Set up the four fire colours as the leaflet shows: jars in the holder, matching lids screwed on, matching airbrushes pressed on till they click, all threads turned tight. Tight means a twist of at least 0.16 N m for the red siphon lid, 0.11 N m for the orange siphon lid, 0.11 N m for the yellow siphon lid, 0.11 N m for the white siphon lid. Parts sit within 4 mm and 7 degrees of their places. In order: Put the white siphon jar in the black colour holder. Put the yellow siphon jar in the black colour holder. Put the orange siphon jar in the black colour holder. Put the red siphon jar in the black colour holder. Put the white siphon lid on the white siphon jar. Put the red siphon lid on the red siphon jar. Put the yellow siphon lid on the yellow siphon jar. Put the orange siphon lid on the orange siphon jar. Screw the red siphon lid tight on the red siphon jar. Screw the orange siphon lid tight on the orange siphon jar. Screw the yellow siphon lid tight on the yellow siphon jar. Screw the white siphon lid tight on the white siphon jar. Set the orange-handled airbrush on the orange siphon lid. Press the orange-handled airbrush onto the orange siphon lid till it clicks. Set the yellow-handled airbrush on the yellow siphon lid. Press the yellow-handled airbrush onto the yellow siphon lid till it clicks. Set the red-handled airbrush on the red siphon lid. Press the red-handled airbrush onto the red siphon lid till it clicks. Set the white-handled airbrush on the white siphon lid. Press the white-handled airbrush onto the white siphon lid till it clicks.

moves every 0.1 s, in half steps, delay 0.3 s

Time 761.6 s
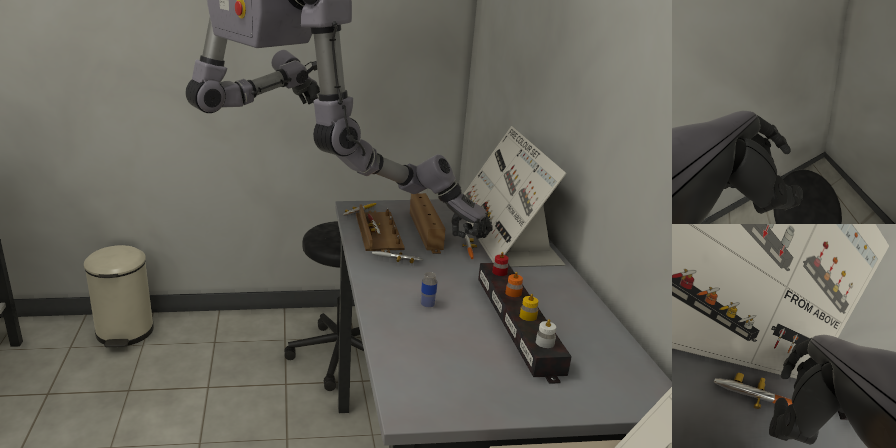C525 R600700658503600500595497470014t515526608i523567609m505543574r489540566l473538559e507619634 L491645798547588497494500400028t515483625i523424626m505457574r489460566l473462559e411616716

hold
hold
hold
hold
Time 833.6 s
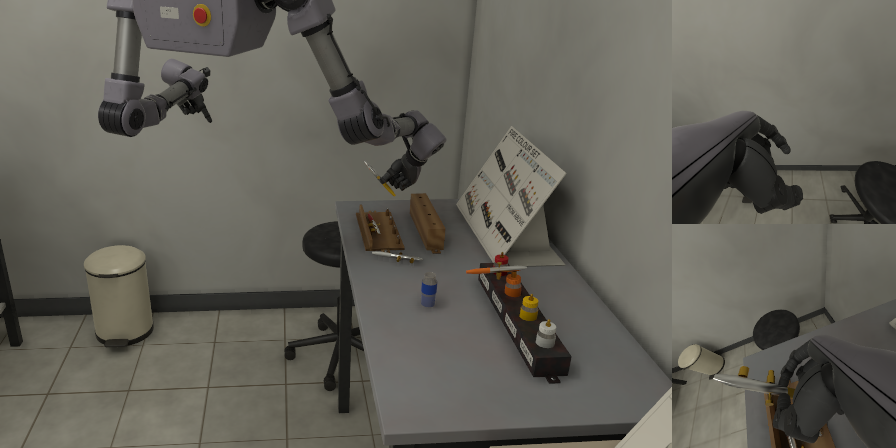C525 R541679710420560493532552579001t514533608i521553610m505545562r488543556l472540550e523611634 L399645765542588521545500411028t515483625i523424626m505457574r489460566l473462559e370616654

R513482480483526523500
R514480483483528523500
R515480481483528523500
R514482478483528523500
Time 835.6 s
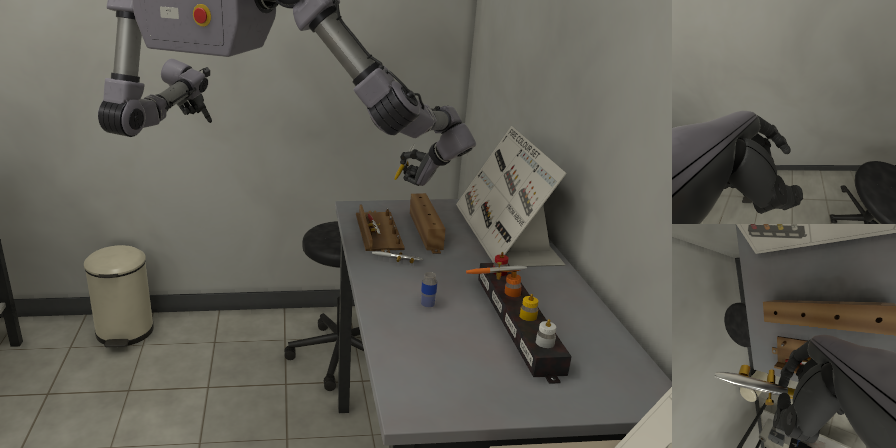C525 R552660695416509554517598511001t514533608i521553610m505545562r488543556l472540550e539596608 L399645765542588521545500411028t515483625i523424626m505457574r489460566l473462559e370616654

Rt503508497
R503500499
hold
hold
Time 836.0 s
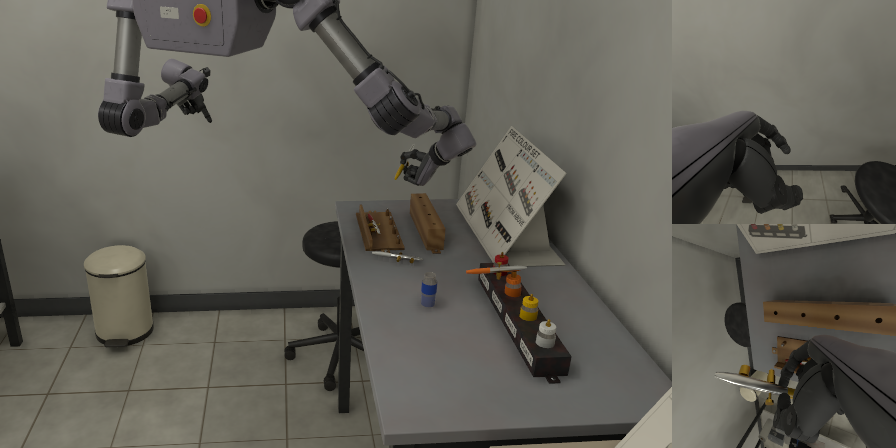C525 R552660695416509554517598511001t514533608i521553610m505545562r488543556l472540550e539596608 L399645765542588521545500411028t515483625i523424626m505457574r489460566l473462559e370616654

hold
hold
hold
hold
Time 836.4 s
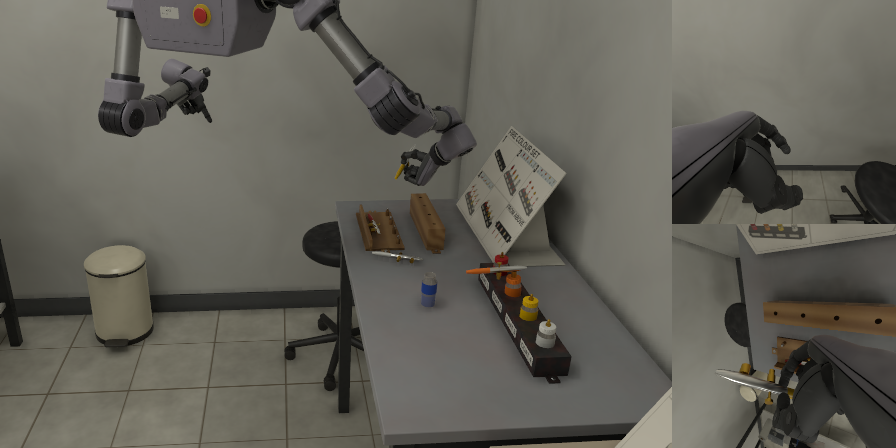C525 R553660695416509554517598511001t515533608i521553610m505545562r488543556l472540550e539596608 L399645765542588521545500411028t515483625i523424626m505457574r489460566l473462559e370616654

B499496495
B496487485
B491475472
B487464459
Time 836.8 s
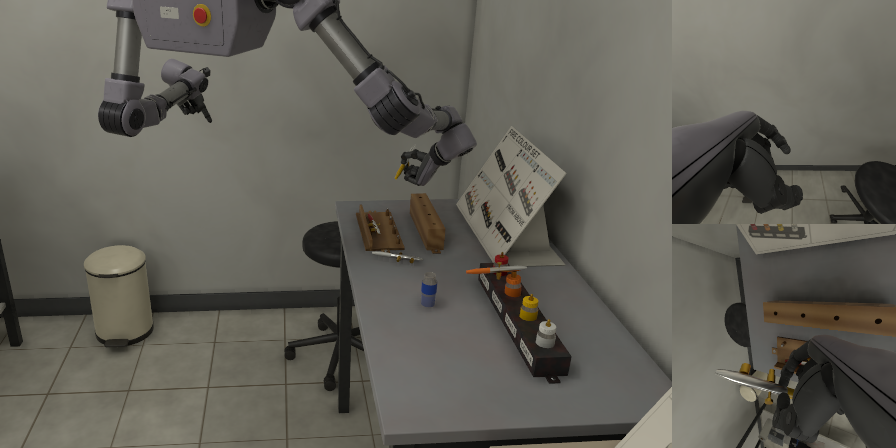C525 R553660694417509554517598511001t515533608i521553610m505545562r488543556l472540550e540596607 L400645765542588521544500410028t515483625i523424626m505457574r489460566l473462559e370616654

B483454447
B480446437
B478441431
B477439428
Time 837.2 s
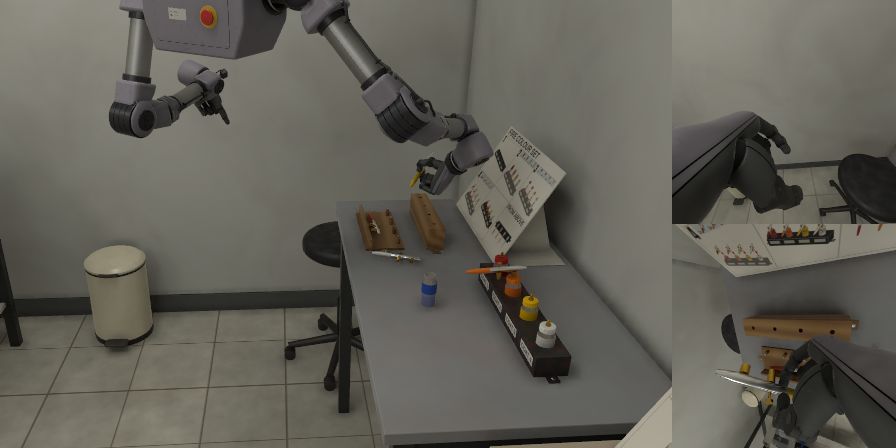C525 R568660670423509563519598509001t515533608i521553610m505545562r488543556l472540550e545596585 L423645757544588516534500406028t515483625i523424626m505457574r489460566l473462559e382616650

B476438428
B477440430
B478443434
B480449439
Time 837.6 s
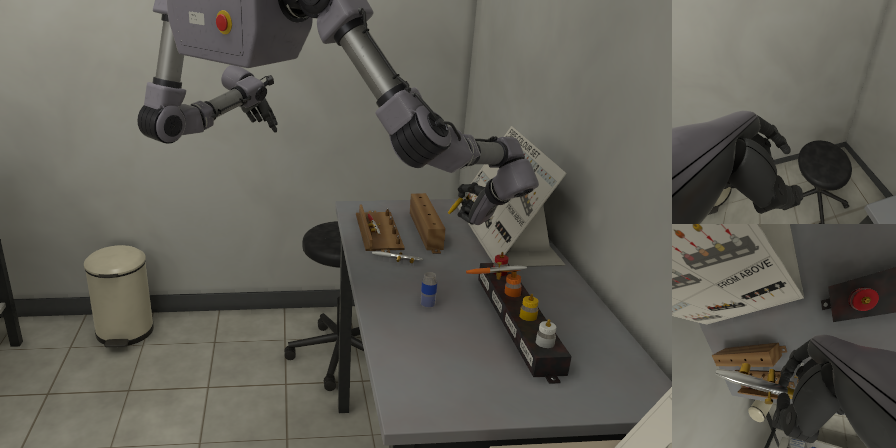C525 R589660621438509578520598505001t515533608i521553610m505545562r488543556l472540550e549596542 L466645736546588507514500401028t515483625i523424626m505457574r489460566l473462559e403616640

B484457449
B488467461
R499500506 B493478474
B497489487
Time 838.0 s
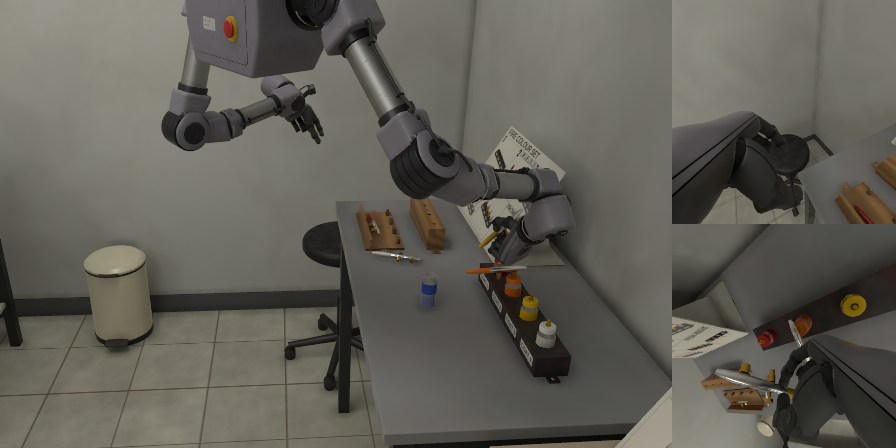C525 R598660575453509588521598501001t515533608i521553610m505545562r488543556l472540550e545595506 L498646711547588498496500400028t515483625i523424626m505457574r489460566l473462559e419616628

hold
hold
hold
hold
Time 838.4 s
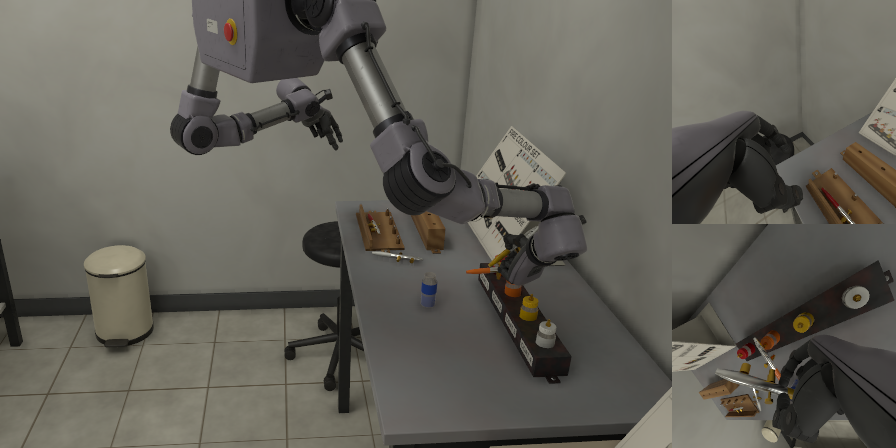C525 R600660563457509590521598500001t515533608i521553610m505545562r488543556l472540550e543595496 L506645703547588496491500400028t515483625i523424626m505457574r489460566l473462559e423616624

hold
hold
hold
hold
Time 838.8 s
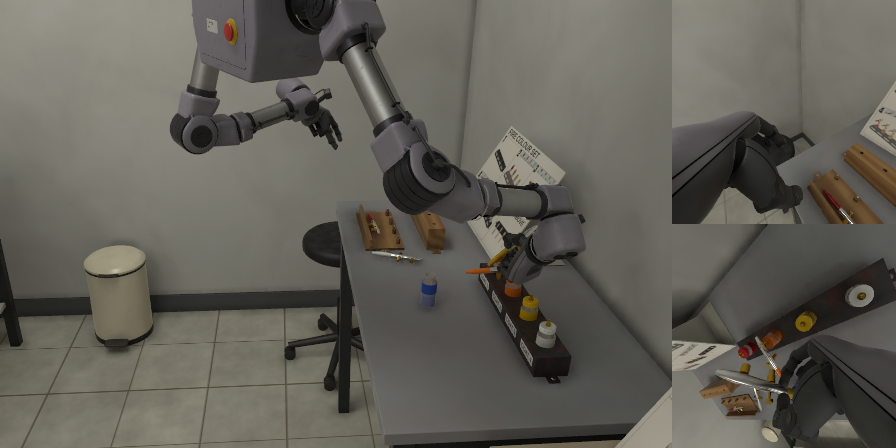C525 R599660564457509590521598500001t515533608i521553610m505545562r488543556l472540550e543596497 L505645704547588496491500400028t515483625i523424626m505457574r489460566l473462559e422616625

hold
hold
hold
hold
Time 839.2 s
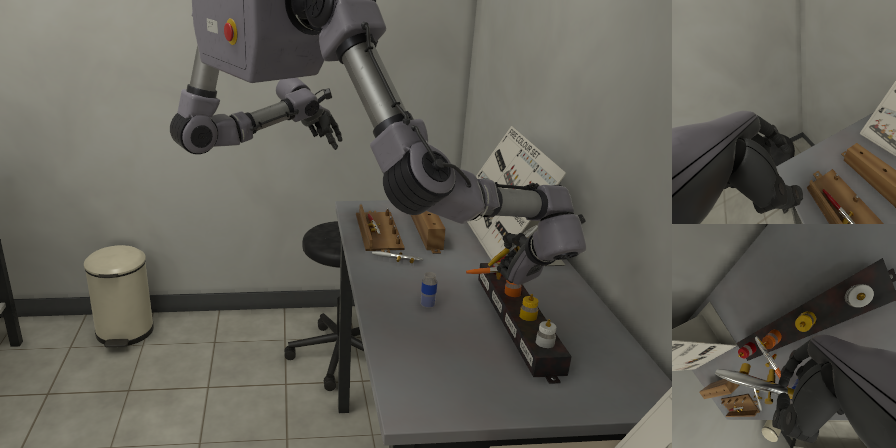C525 R600660564457509590521598500001t515533608i521553610m505545562r488543556l472540550e543596497 L505645704547588496491500400028t515483625i523424626m505457574r489460566l473462559e422616624

hold
hold
hold
hold
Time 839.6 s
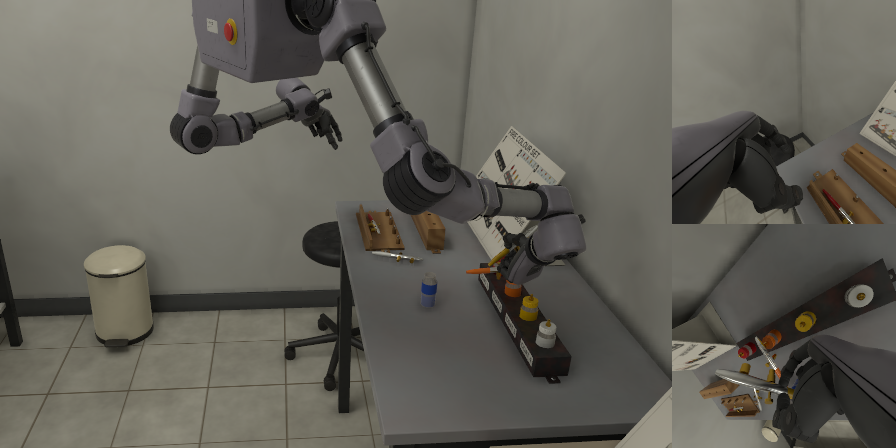C525 R600660564457509590521598500001t515533608i521553610m505545562r488543556l472540550e543596497 L505645704547588496491500400028t515483625i523424626m505457574r489460566l473462559e422616624

hold
hold
R499504497499504506500
R498510495498510512500
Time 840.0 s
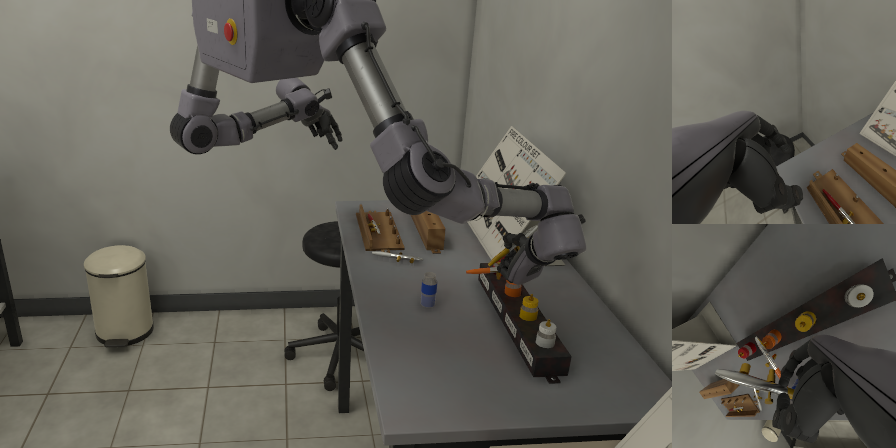C525 R600660564457509590521598500001t515533608i521553610m505545562r488543556l472540550e543596497 L505645704547588496491500400028t515483625i523424626m505457574r489460566l473462559e422616624

R499516490497516519500
R499520488495518522500
R499522488494520524500
R499522488493522526500
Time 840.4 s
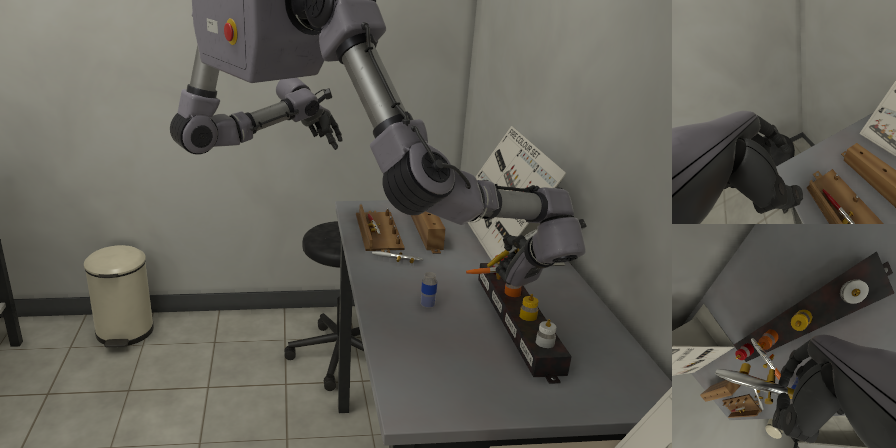C525 R599662563462507592513599498001t515533608i521553610m505545562r488543556l472540550e542596497 L505645704547588496491500400028t515483625i523424626m505457574r489460566l473462559e422616624

R498522487495522527500
R498522487495522527500
R498522487493520526500
R499522488494520524500
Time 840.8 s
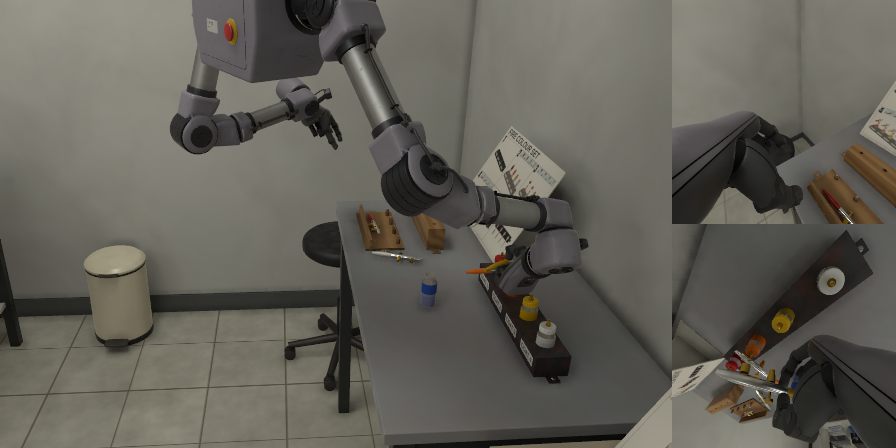C525 R600666561476505597493600493001t515533608i521553610m505545562r488543556l472540550e542597498 L505645704547588496491500400028t515483625i523424626m505457574r489460566l473462559e422616624

R501528489496516520500
R499534493497512514500
R499536497498506508500
R499536497
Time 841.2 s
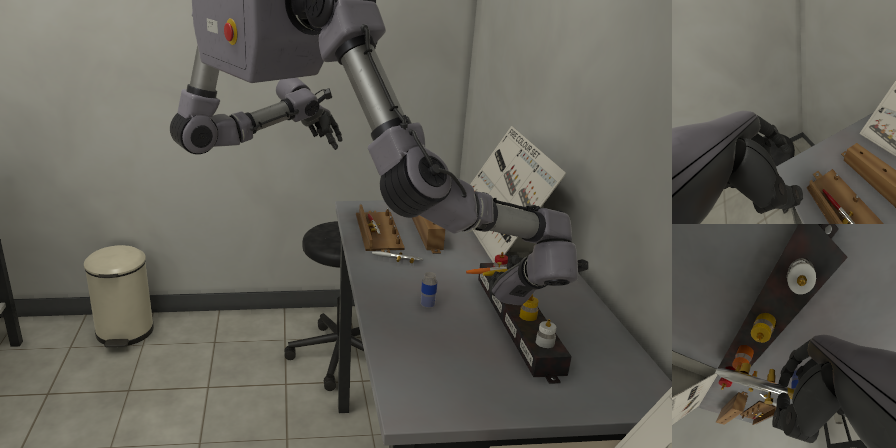C525 R600671558489506599475596492001t515533608i521553610m505545562r488543556l472540550e542599500 L505645704547588496491500400028t515483625i523424626m505457574r489460566l473462559e422616624

R500522500
hold
hold
hold
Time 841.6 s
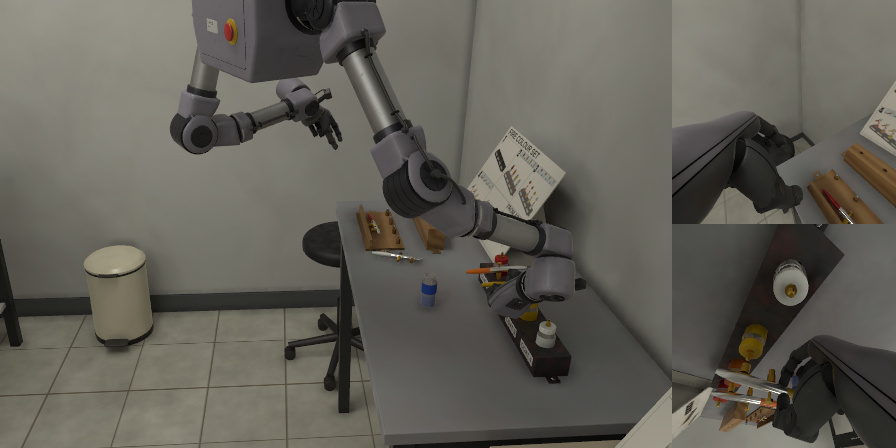C525 R600678558491506599471595492001t515533608i521553610m505545562r488543556l472540550e543602506 L505645704547588496491500400028t515483625i523424626m505457574r489460566l473462559e422616624

hold
hold
hold
R501500503
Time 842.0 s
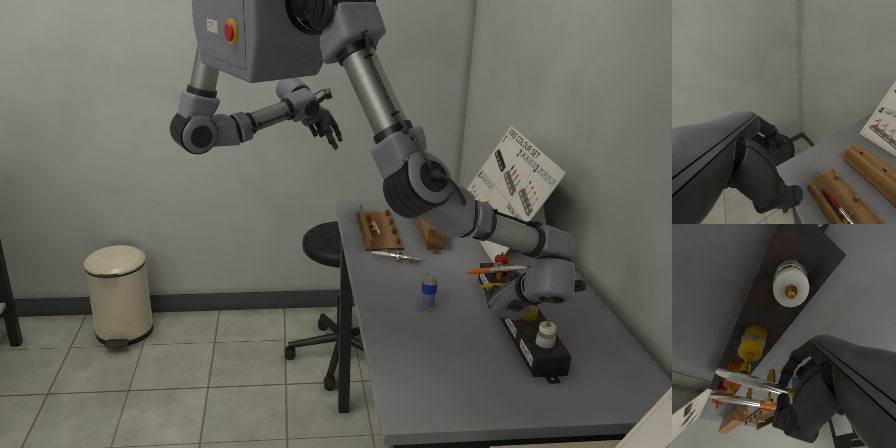C525 R600678558491506599471595492001t515533608i521553610m505545562r488543556l472540550e543602506 L505645704547588496491500400028t515483625i523424626m505457574r489460566l473462559e422616624

hold
hold
hold
hold
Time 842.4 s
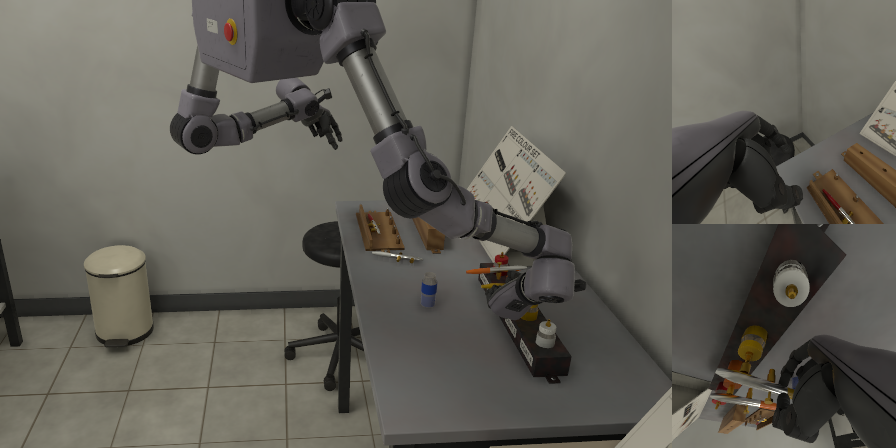C525 R600678558491506599471595492001t515533608i521553610m505545562r488543556l472540550e543602506 L505645704547588496491500400028t515483625i523424626m505457574r489460566l473462559e422616624

hold
hold
hold
hold
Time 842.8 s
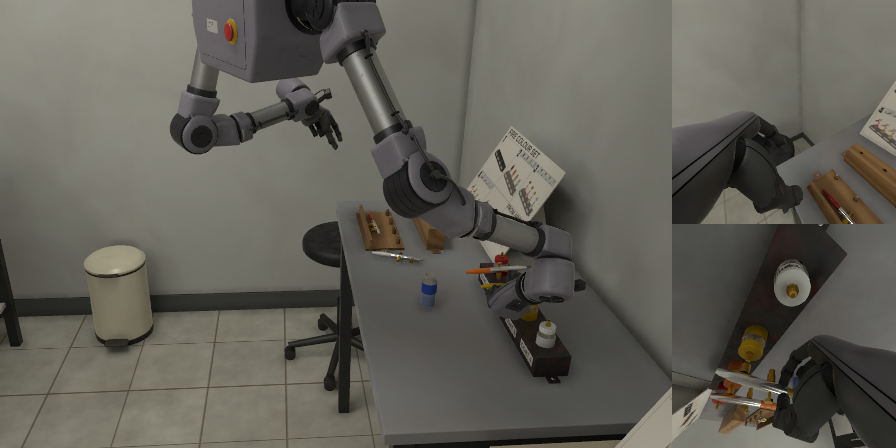C525 R600678558491506599471595492001t515533608i521553610m505545562r488543556l472540550e543602506 L505645704547588496491500400028t515483625i523424626m505457574r489460566l473462559e422616624

hold
hold
Rt501509496
hold
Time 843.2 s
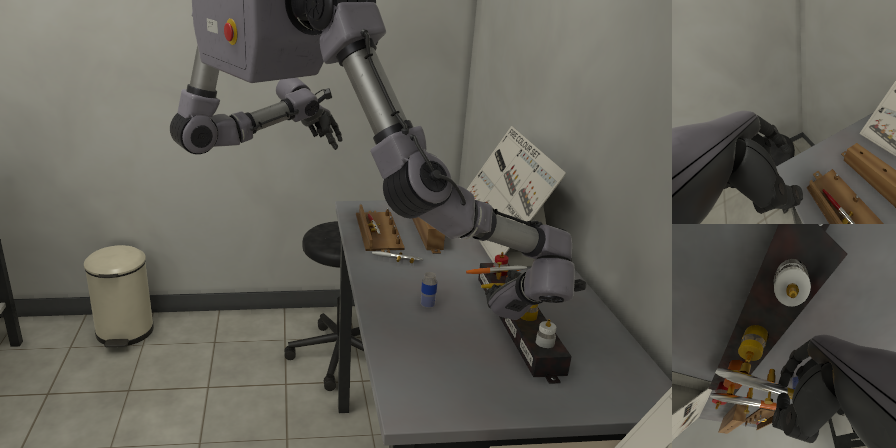C525 R600678558491506599471595492001t515533608i521553610m505545562r488543556l472540550e543602506 L505645704547588496491500400028t515483625i523424626m505457574r489460566l473462559e422616624

hold
hold
hold
hold
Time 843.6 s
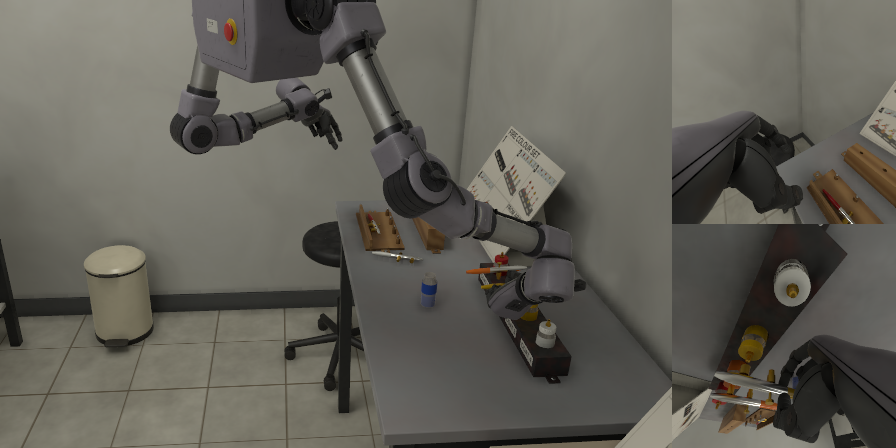C525 R600678558491506599471595492001t514533608i521553610m505545562r488543556l472540550e543602506 L505645704547588496491500400028t515483625i523424626m505457574r489460566l473462559e422616624

hold
hold
hold
hold
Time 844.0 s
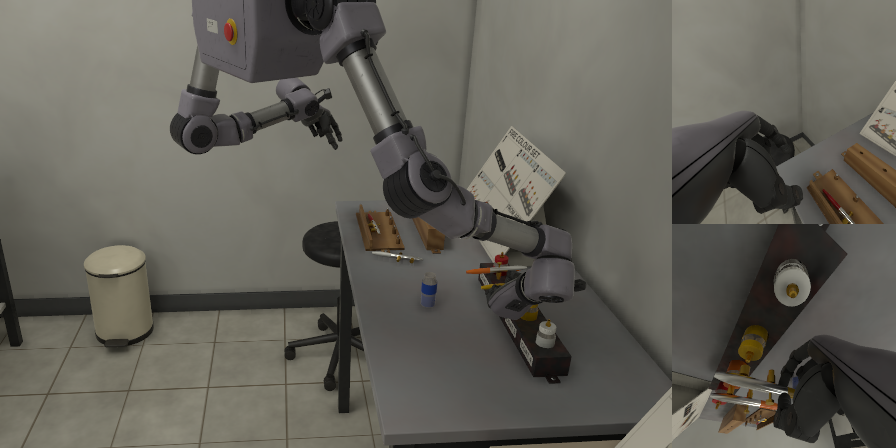C525 R600678558491506599471595492001t514533608i521553610m505545562r488543556l472540550e543602506 L505645704547588496491500400028t515483625i523424626m505457574r489460566l473462559e422616624

hold
hold
hold
hold
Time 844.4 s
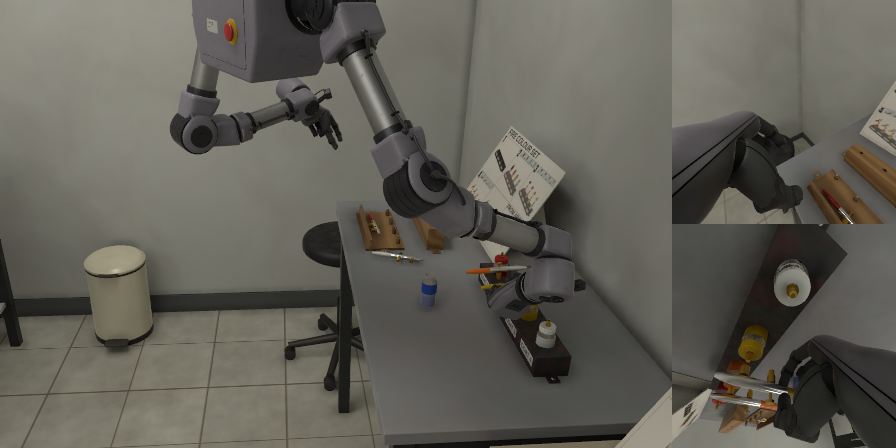C525 R600678558491506599471595492001t514533608i521553610m505545562r488543556l472540550e543602506 L505645704547588496491500400028t515483625i523424626m505457574r489460566l473462559e422616624

hold
hold
hold
hold
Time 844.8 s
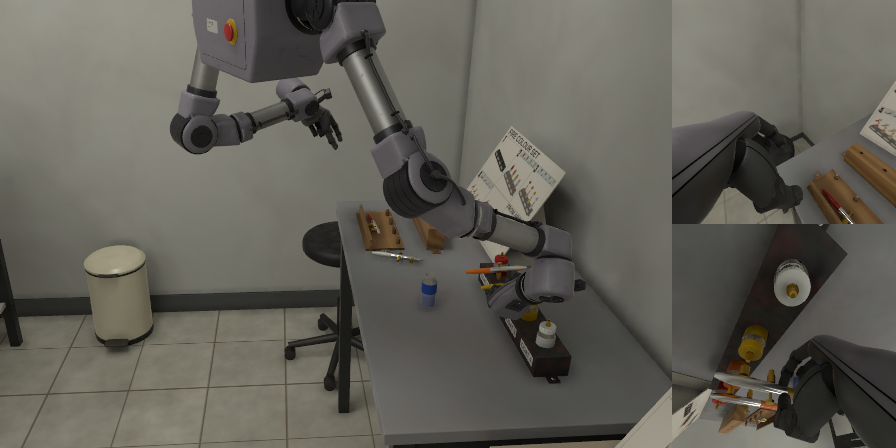C525 R600678558491506599471595492001t514533608i521553610m505545562r488543556l472540550e543602506 L505645704547588496491500400028t515483625i523424626m505457574r489460566l473462559e422616624

hold
hold
hold
hold
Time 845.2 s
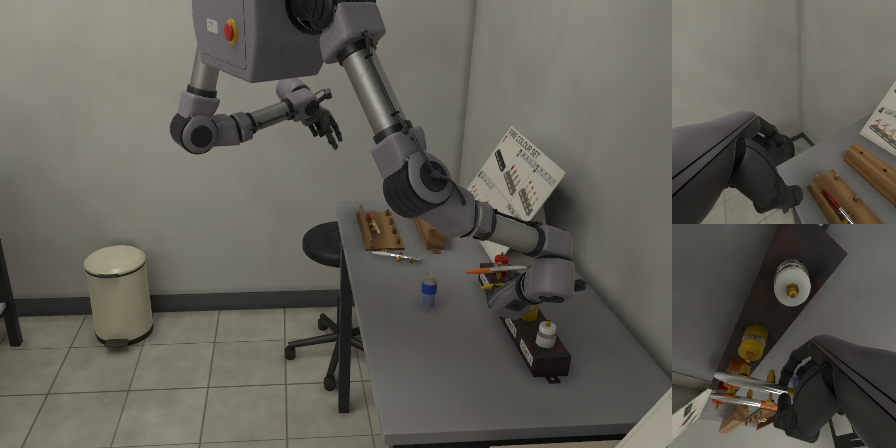C525 R600678558491506599471595492001t514533608i521553610m505545562r488543556l472540550e543602506 L505645704547588496491500400028t515483625i523424626m505457574r489460566l473462559e422616624

hold
hold
hold
hold
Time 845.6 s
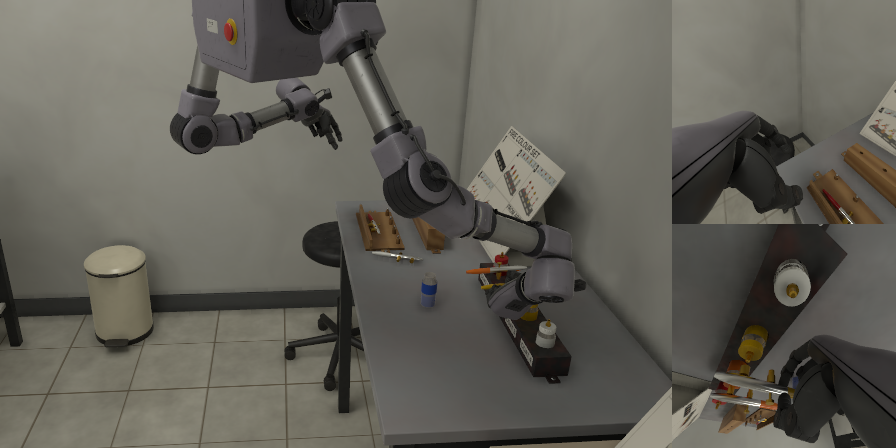C525 R600678558491506599471595492001t514533608i521553610m505545562r488543556l472540550e543602506 L505645704547588496491500400028t515483625i523424626m505457574r489460566l473462559e422616624

hold
hold
hold
hold
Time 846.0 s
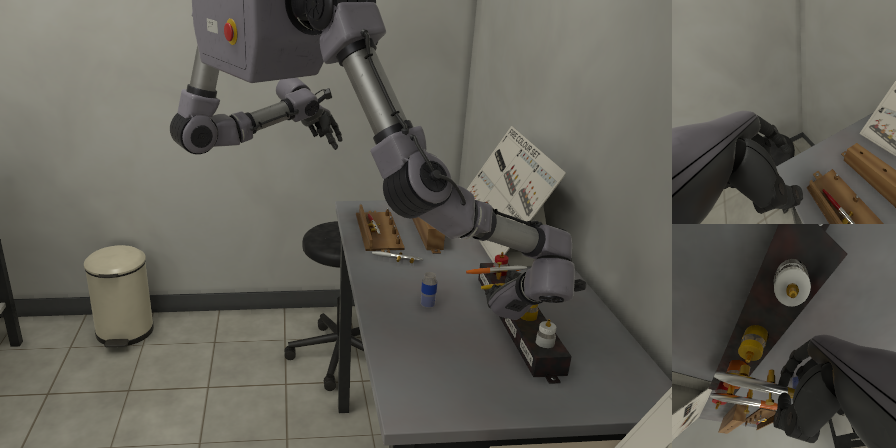C525 R600678558491506599471595492001t514533608i521553610m505545562r488543556l472540550e543602506 L505645704547588496491500400028t515483625i523424626m505457574r489460566l473462559e422616624

hold
hold
hold
hold
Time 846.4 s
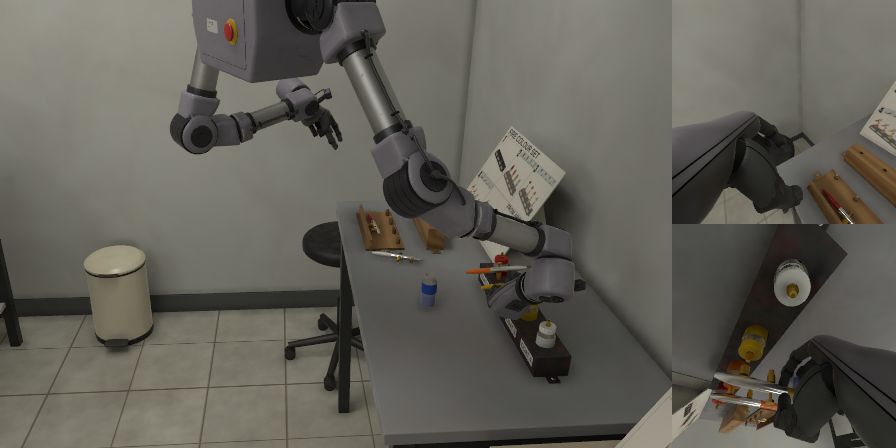C525 R600678558491506599471595492001t514533608i521553610m505545562r488543556l472540550e543602506 L505645704547588496491500400028t515483625i523424626m505457574r489460566l473462559e422616624

Rt503508496
hold
hold
hold
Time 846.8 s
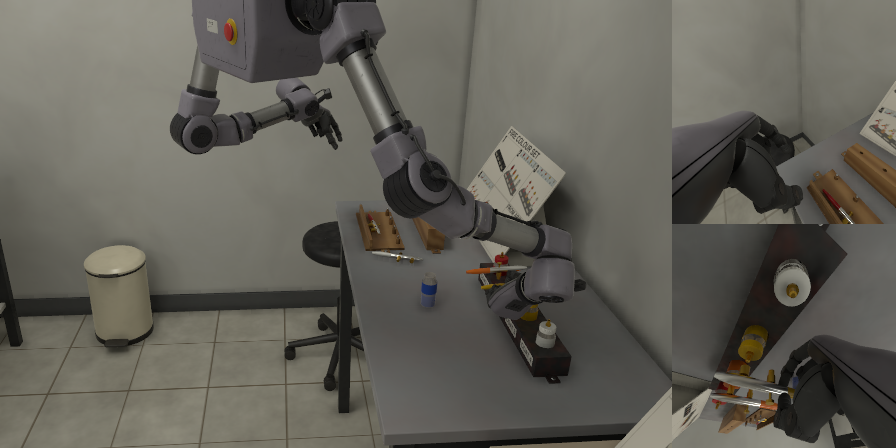C525 R600678558491506599471595492001t514533608i521553610m505545562r488543556l472540550e543602506 L505645704547588496491500400028t515483625i523424626m505457574r489460566l473462559e422616624

hold
hold
hold
hold
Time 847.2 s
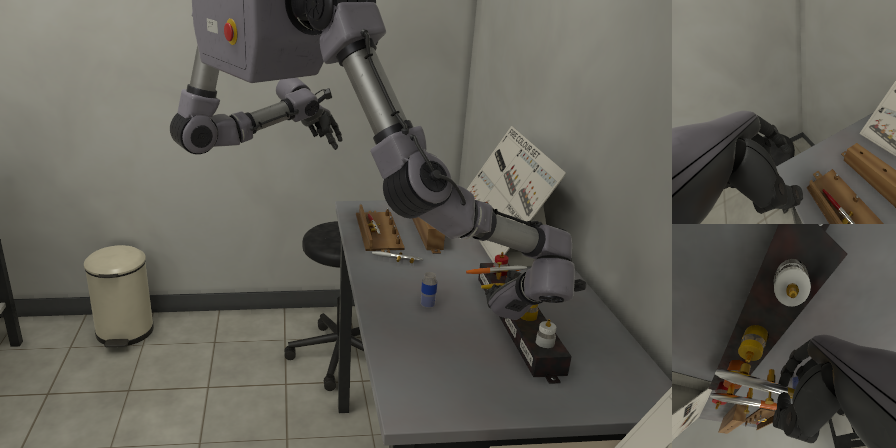C525 R600678558491506599471595492001t515533607i521553610m505545562r488543556l472540550e543602506 L505645704547588496491500400028t515483625i523424626m505457574r489460566l473462559e422616624

hold
hold
hold
hold
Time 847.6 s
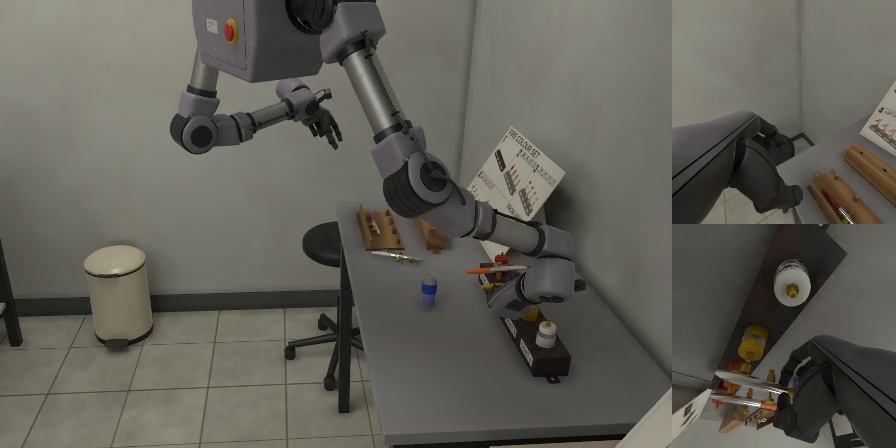C525 R600678558491506599471595492001t515533607i521553610m505545562r488543556l472540550e543602506 L505645704547588496491500400028t515483625i523424626m505457574r489460566l473462559e422616624

hold
hold
hold
hold
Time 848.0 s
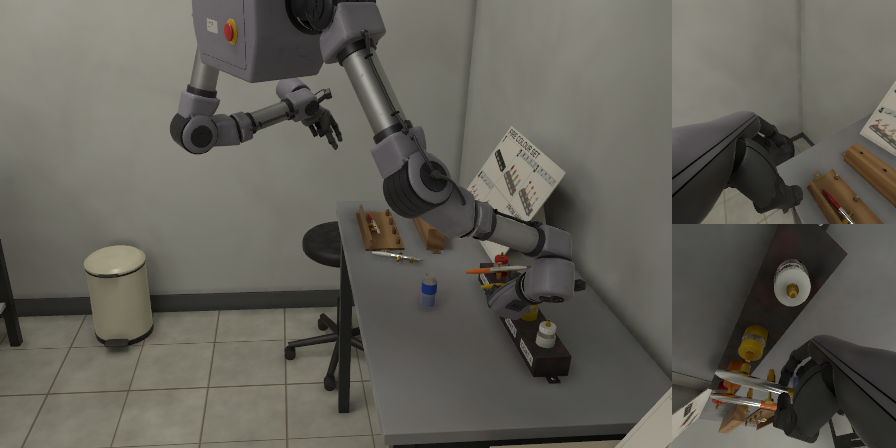C525 R600678558491506599471595492001t515533607i521553610m505545562r488543556l472540550e543602506 L505645704547588496491500400028t515483625i523424626m505457574r489460566l473462559e422616624

hold
hold
hold
hold
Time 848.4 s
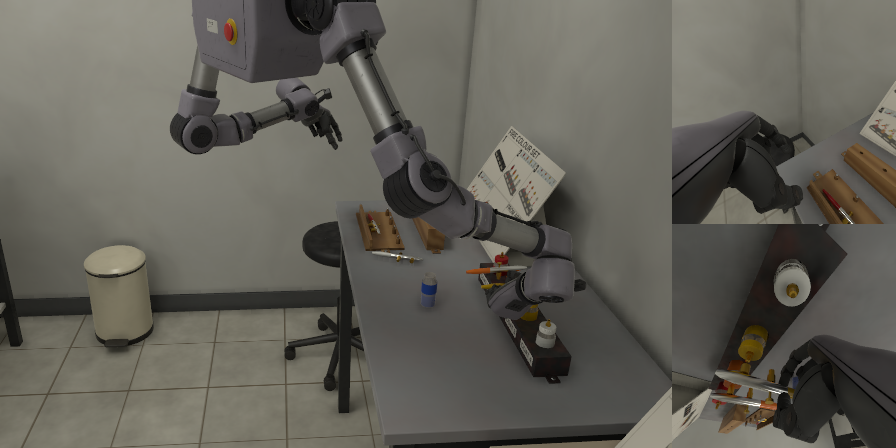C525 R600678558491506599471595492001t515533607i521553610m505545562r488543556l472540550e543602506 L505645704547588496491500400028t515483625i523424626m505457574r489460566l473462559e422616624

hold
hold
hold
hold
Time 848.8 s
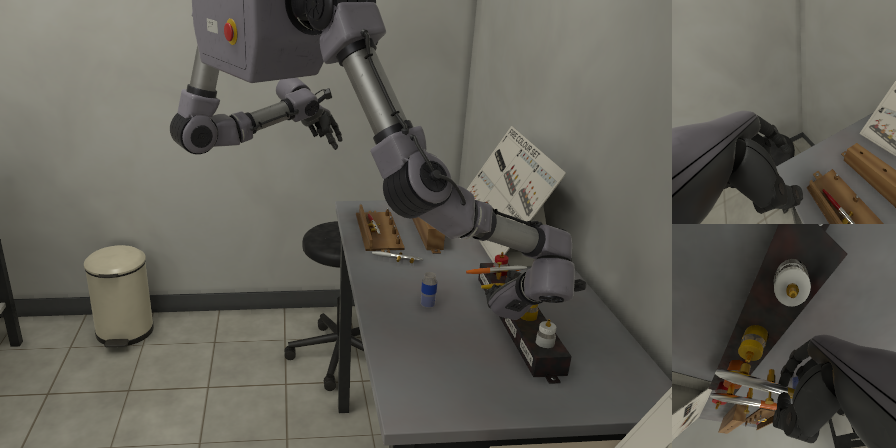C525 R600678558491506599471595492001t515533607i521553610m505545562r488543556l472540550e543602506 L505645704547588496491500400028t515483625i523424626m505457574r489460566l473462559e422616624

hold
R501500498496500503500
R501502498494500503500
R503506499495500502500
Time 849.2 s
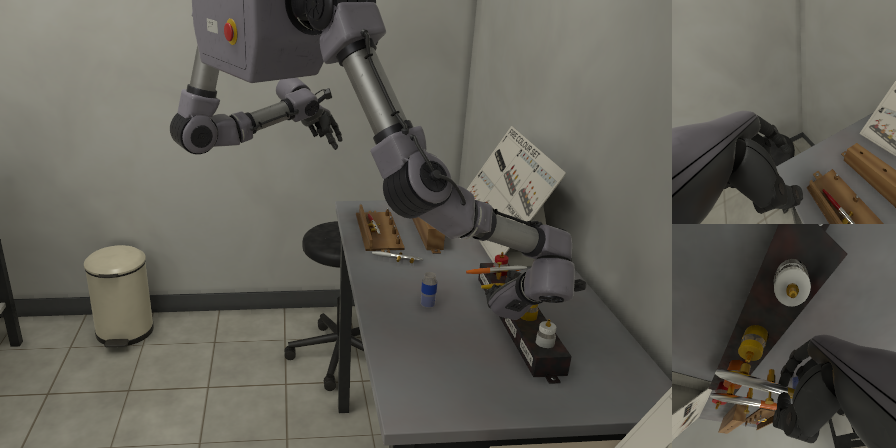C525 R600678558491506599471595492001t515533607i521553610m505545562r488543556l472540550e543602506 L505645704547588496491500400028t515483625i523424626m505457574r489460566l473462559e422616624

R500510500
R500510500
R498510499
R500510500
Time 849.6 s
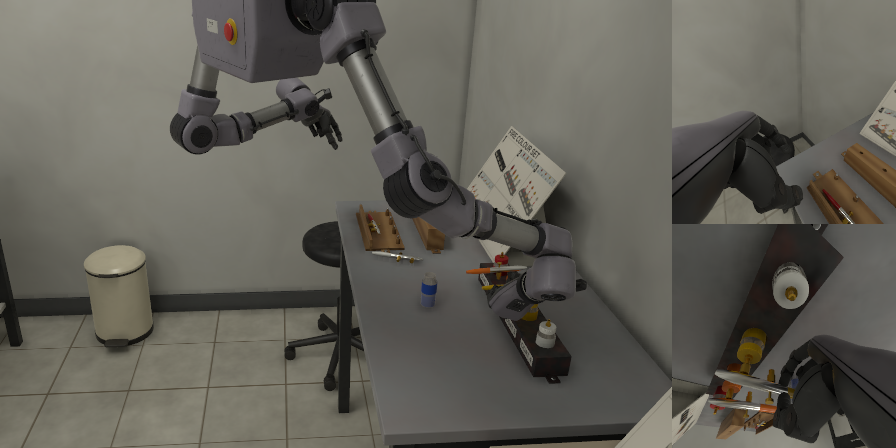C525 R600679558491509599470595488001t515533607i521553610m505545562r488543556l472540550e544602507 L505645704547588496491500400028t515483625i523424626m505457574r489460566l473462559e422616624

R500510500
hold
hold
hold
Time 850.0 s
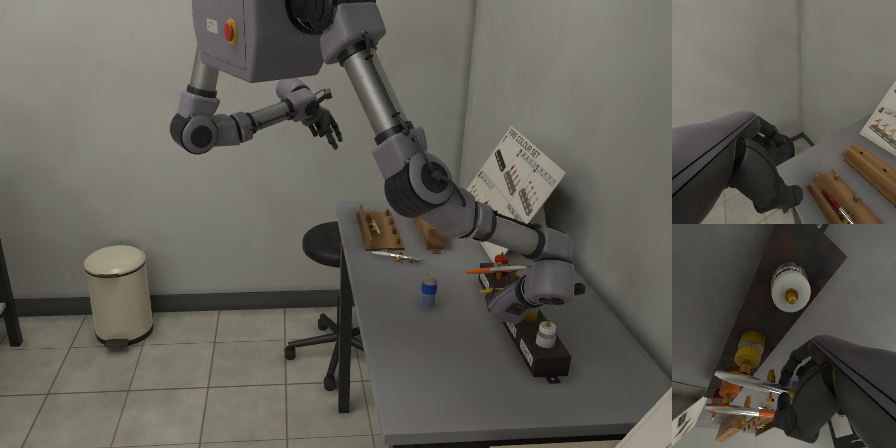C525 R600682558491509599470595488001t515533607i521553610m505545562r488543556l472540550e544603509 L505645704547588496491500400028t515483625i523424626m505457574r489460566l473462559e422616624

hold
hold
hold
hold
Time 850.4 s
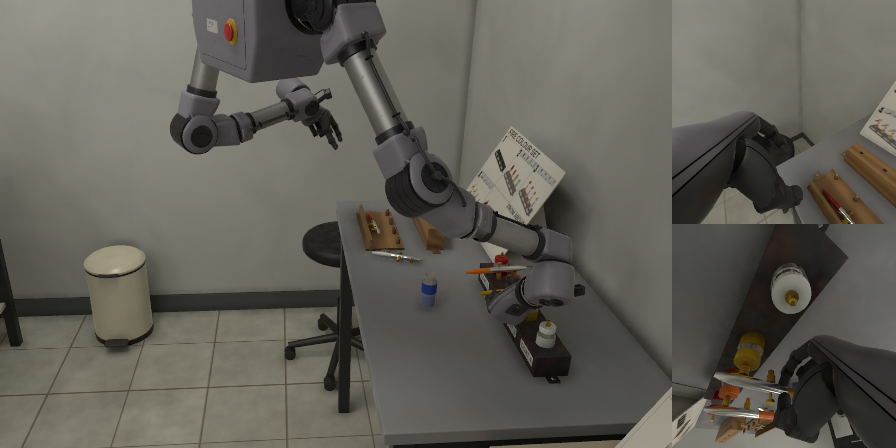C525 R600682558491509599470595488001t515533607i521553610m505545562r488543556l472540550e544603509 L505645704547588496491500400028t515483625i523424626m505457574r489460566l473462559e422616624

hold
hold
hold
Rt502507498
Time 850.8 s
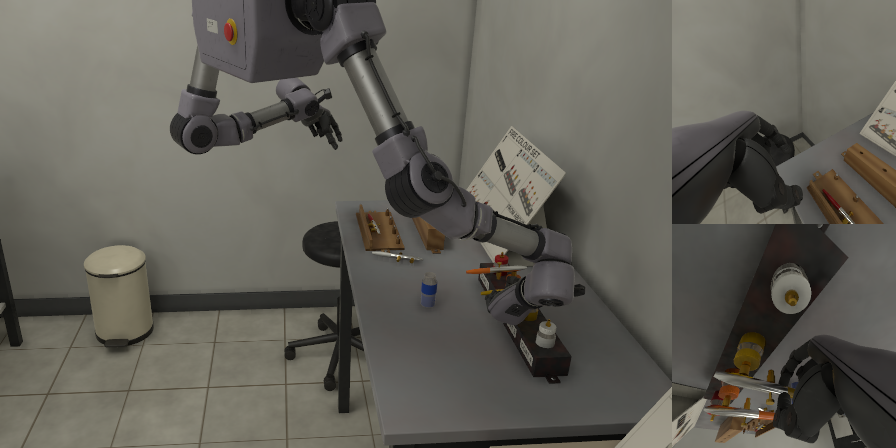C525 R600682558491509599470595488001t515533607i521553610m505545562r488543556l472540550e544603509 L505645704547588496491500400028t515483625i523424626m505457574r489460566l473462559e422616624

hold
hold
hold
hold
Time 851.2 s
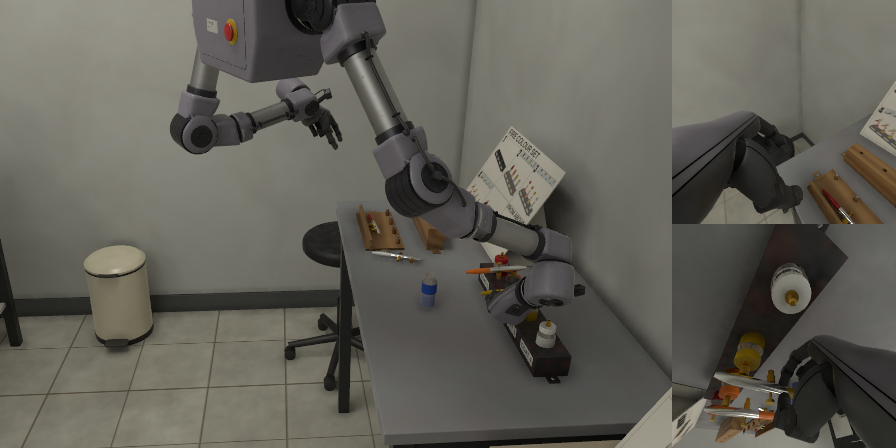C525 R600682558491509599470595488001t515533608i521553610m505545562r488543556l472540550e544603509 L505645704547588496491500400028t515483625i523424626m505457574r489460566l473462559e422616624

hold
hold
hold
hold
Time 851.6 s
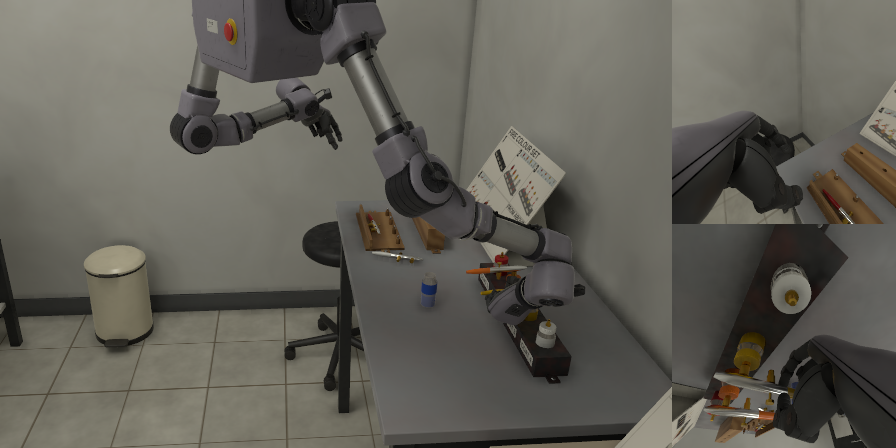C525 R600682558491509599470595488001t515533608i521553610m505545562r488543556l472540550e544603509 L505645704547588496491500400028t515483625i523424626m505457574r489460566l473462559e422616624

hold
hold
hold
hold
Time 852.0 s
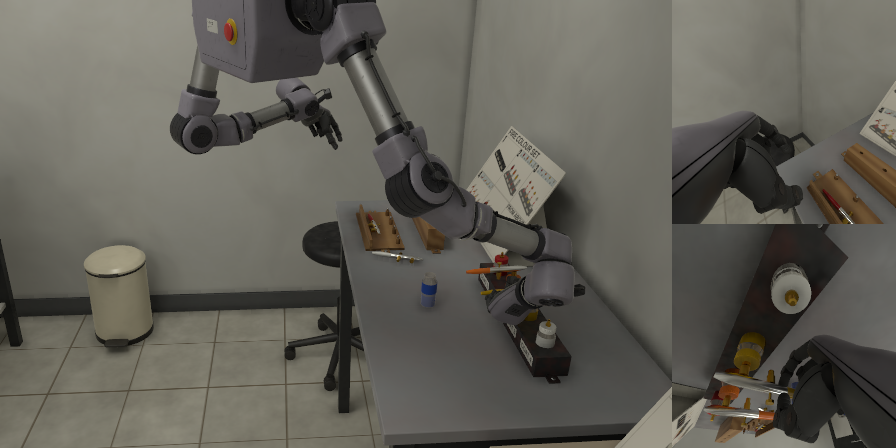C525 R600682558491509599470595488001t515533608i521553610m505545562r488543556l472540550e544603509 L505645704547588496491500400028t515483625i523424626m505457574r489460566l473462559e422616624

hold
R498504499499500493500
R496506498500500487500
R494508499501500482500
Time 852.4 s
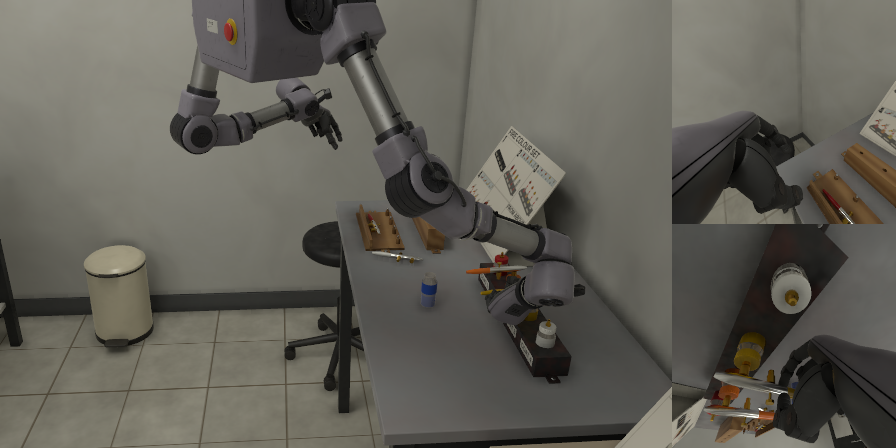C525 R600682558491509599470595488001t515533608i521553610m505545562r488543556l472540550e544603509 L505645704547588496491500400028t515483625i523424626m505457574r489460566l473462559e422616624

R495508497500500479500
R495508497499500481500
R496506498499500486500t502506498i499494496
R498504499500500491500t501502499i500498499
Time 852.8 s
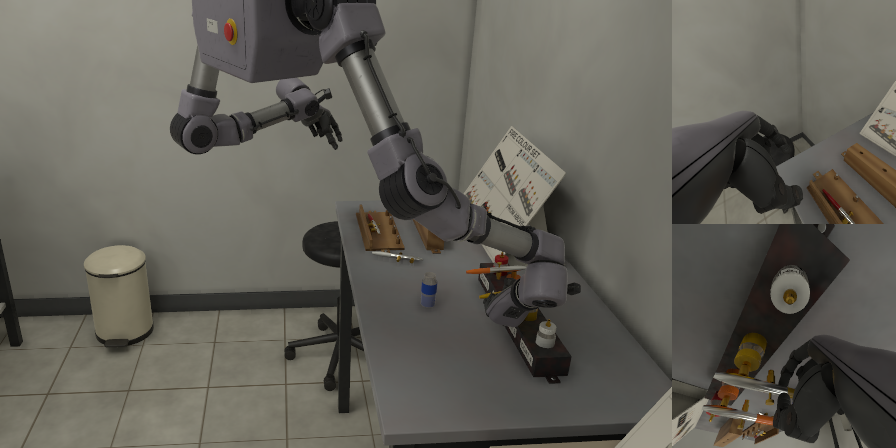C525 R599683558492510599482598488001t515533608i521553610m505545562r488543556l472540550e540603506 L505645704547588496491500400028t515483625i523424626m505457574r489460566l473462559e422616624

Rt500499500i500501500
hold
Rt500499500i500501500
Rt500499500
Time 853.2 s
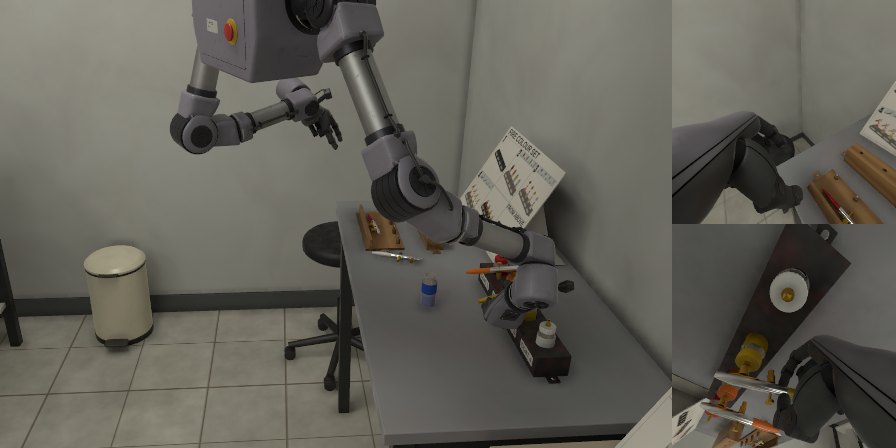C525 R599684557492511599489599488002t514532608i521554610m505545562r488543556l472540550e538603505 L505645704547588496491500400028t515483625i523424626m505457574r489460566l473462559e422616624

Rt500497500i500503500
Rt501493500i501508499m500499503r500499503l500499503
Rt501491500i501511499m500498507r500499505l500499504
Rt501495500m500498508r500499505l500499504
